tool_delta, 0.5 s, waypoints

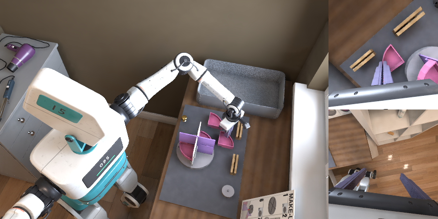R -216 1095 29, 0 100 0, -58 0 -81, 128. L 294 1373 767, 0 100 0, -72 0 -70, 3. Base. Camera 1418, -2 83 56, 100 2 0

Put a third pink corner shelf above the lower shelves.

R500500500 L386513454500500437497 B500500500
